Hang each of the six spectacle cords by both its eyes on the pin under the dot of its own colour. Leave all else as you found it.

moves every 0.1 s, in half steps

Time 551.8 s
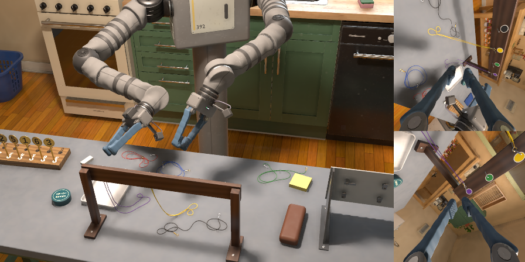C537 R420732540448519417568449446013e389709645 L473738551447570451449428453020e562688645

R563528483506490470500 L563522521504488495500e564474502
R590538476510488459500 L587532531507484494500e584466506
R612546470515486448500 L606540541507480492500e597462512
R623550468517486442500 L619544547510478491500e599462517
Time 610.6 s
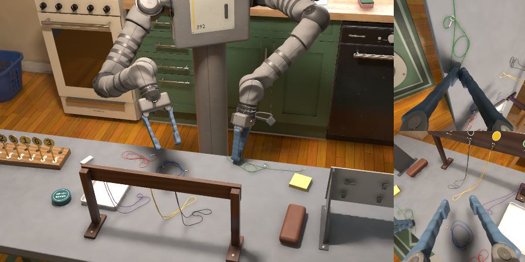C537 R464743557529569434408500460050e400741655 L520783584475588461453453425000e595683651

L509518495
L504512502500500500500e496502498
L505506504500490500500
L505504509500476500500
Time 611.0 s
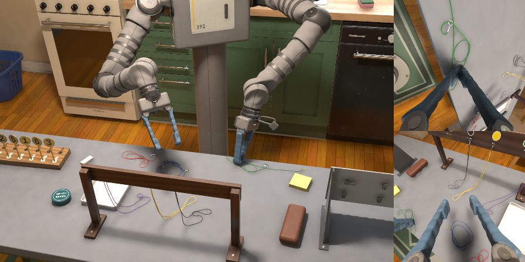C537 R464743557529569434408500460050e400741655 L521785583473588461450453427000e596684651

L505502513500464500500
L508502518500456500500
L508502518500454500500
L507502516501462498500
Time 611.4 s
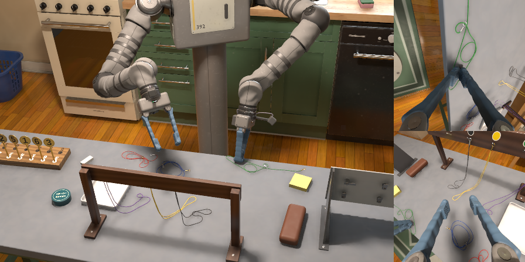C537 R464743557529569434408500460050e400741655 L522785585482588457467453418000e594683651

L506502511500470500500
L503502508500482500500
hold
hold
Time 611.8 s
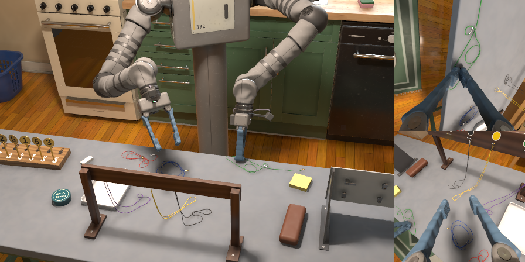C537 R464743557529569434408500460050e400741655 L523785586488588454478452415000e593682650

hold
hold
L499496497
L498488495500500500520
L499478497
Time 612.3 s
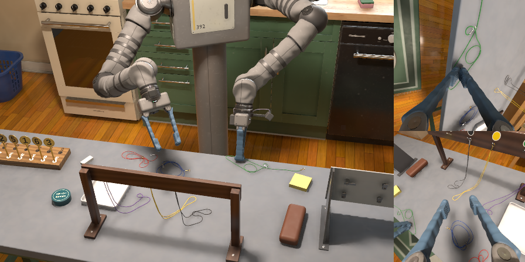C537 R464743557529569434408500460050e400741655 L523785586488588454479453414000e592682650

L500474504500500500500
L506480522
L508492533
L508510529
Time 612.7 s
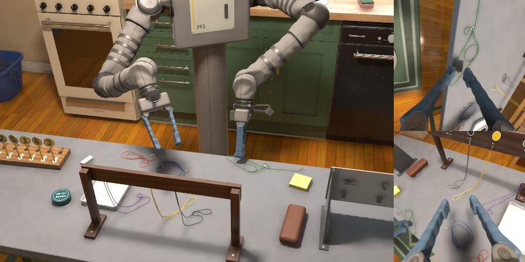C537 R464743557529569434408500460050e400741655 L523782588488588454479453415020e594679651

L506524518e502508501
L501528507e494514498
L501526503
L500518500
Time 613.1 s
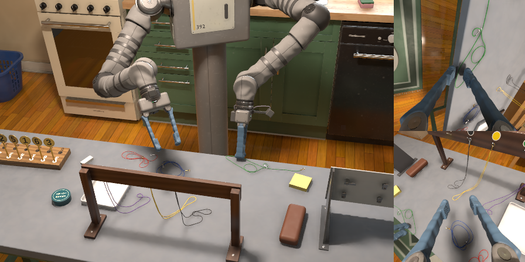C537 R464743557529569434408500460050e400741655 L524785591488588454479453414020e594681651

L500514500
hold
hold
hold
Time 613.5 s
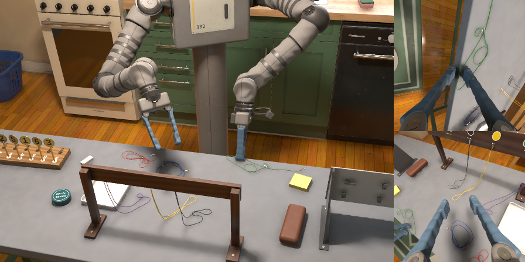C537 R464743557529569434408500460050e400741655 L524787591488588454479453414020e594683651

L500500500500500500480
hold
hold
hold
hold
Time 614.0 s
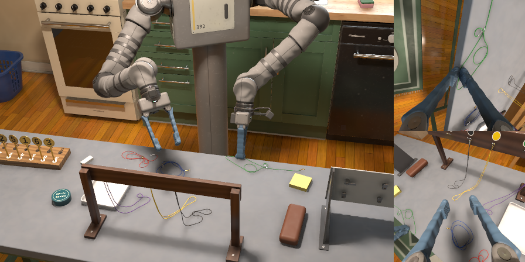C537 R464743557529569434408500460050e400741655 L524787591488588454478453414000e594682651

hold
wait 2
L500498500
L500490500
L498478495
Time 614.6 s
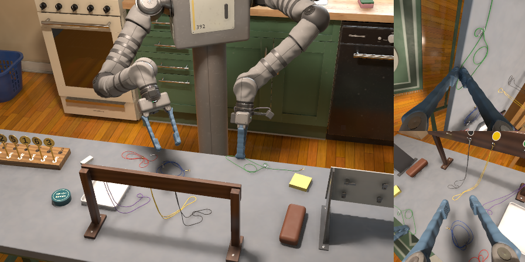C537 R464743557529569434408500460050e400741655 L524786591488588454479453414000e594682651

L496464483498502499500
L489454459496504500500
L482448432493508501500
L476444406492510503500
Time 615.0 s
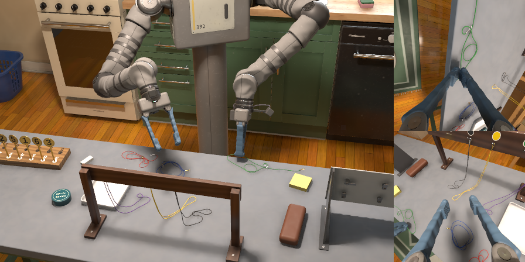C537 R464743557529569434408500460050e400741655 L523780586487587453477451416000e593679651

L472440389490510504500
L470436379488512504500
L468434379485512505500
L471426386485514505500e463504489
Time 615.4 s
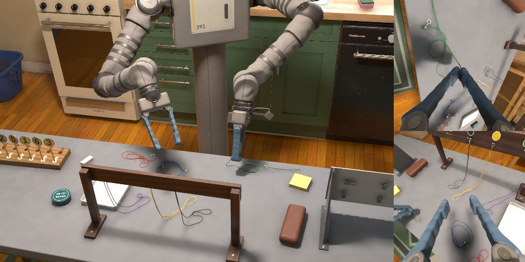C537 R464743557529569434408500460050e400741655 L518770567482584449473446420000e587679649

L474416401484514507500e473496493
L479396420482516508500
L484380439479516509500
L489368454479518509500
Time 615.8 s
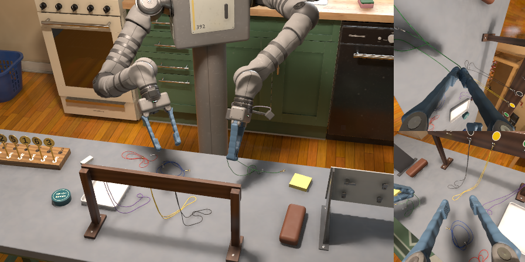C537 R464743557529569434408500460050e400741655 L514755553475579444468438428000e584677648

L488362461478518511500
L480364466480520511500e521470511
L467370469479522513500e512476507
L443382475477524514500
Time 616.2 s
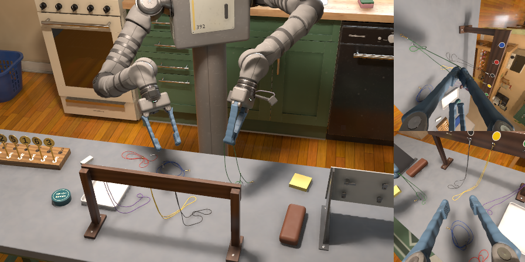C537 R464743557529569434408500460050e400741655 L511733547464570439465429439000e588672650

L421394481476526516500
L400406485475526518500
L388410489475526518500
L383414491475528520500
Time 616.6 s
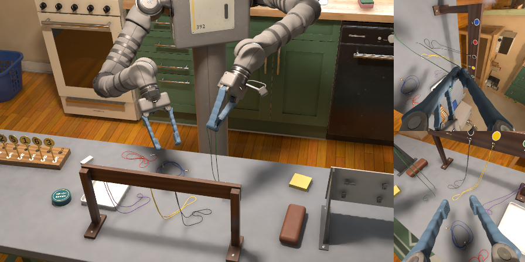C537 R464743557529569434408500460050e400741655 L499718545451560437464420452000e585673649

L385416492476528521500e450530486
L397422492479524519500
L416428494483520519500
L442442498488514513500
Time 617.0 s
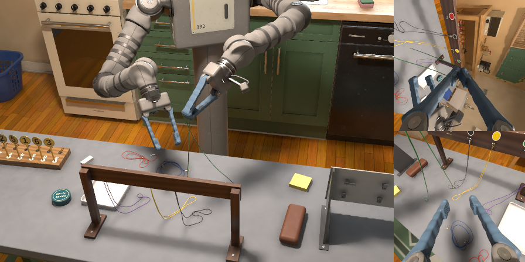C537 R464743557529569434408500460050e400741655 L481705543436546439466411468000e576678647

L468454498
L486462498
L494464500498500504500
L498466499
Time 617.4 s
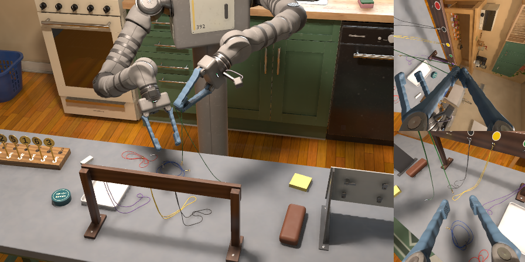C537 R464743557529569434408500460050e400741655 L475696543432541440469409473000e573678646

L500466500499500502500
L500466500
L500468500
L500468500
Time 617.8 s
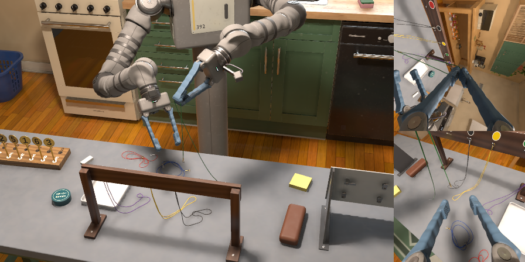C537 R464743557529569434408500460050e400741655 L475691543431541440470409473000e573676646

L500466500
L500466500e492476503
L500466500
L500466500
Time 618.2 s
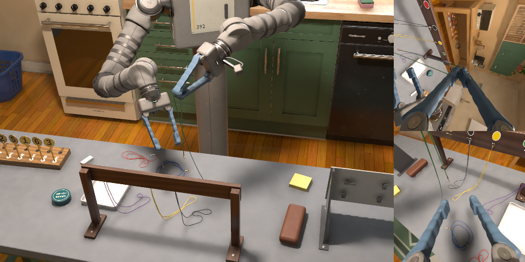C537 R464743557529569434408500460050e400741655 L475685543431541440470409473000e572672647

L500460500
L500450500
L500438500
L500426500
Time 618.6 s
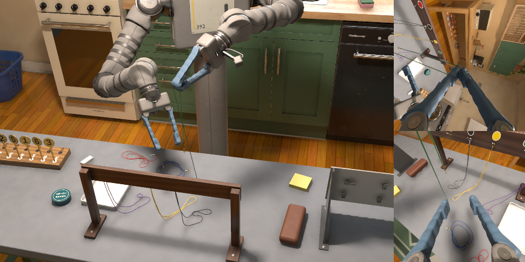C537 R464743557529569434408500460050e400741655 L475678543431541440470409473000e570669647

L500418500
L500418500
L497420501
L500436500
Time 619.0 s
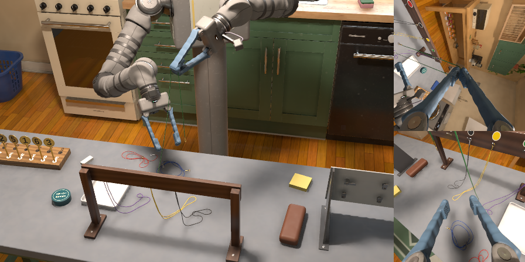C537 R464743557529569434408500460050e400741655 L475665543431541440470409473000e565663648

L500450500
R510504497 L500472500
R519510495
R536518491
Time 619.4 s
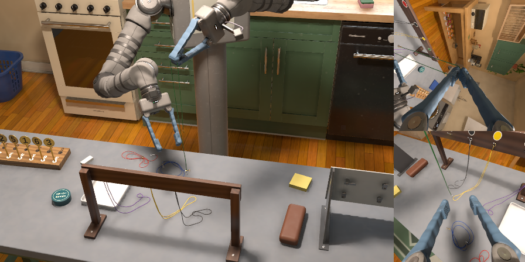C537 R465744557529569434408500460050e401742655 L475659543431541440470409473000e562660649

R546524489
R546524489
R541520491
hold
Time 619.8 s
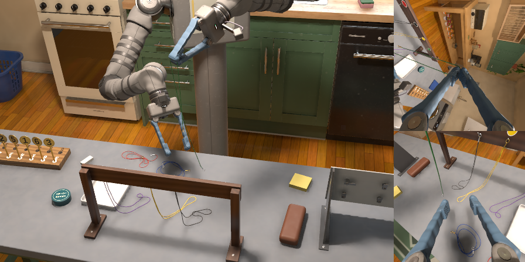C537 R472747555529569434408500460050e406744653 L475658543431541440470409473000e562660649

R512506496
hold
hold
hold
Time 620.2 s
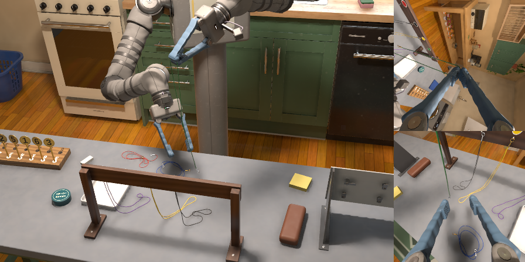C537 R474748555529569434408500460050e407744653 L475658543431541440470409473000e562660649

hold
hold
hold
hold
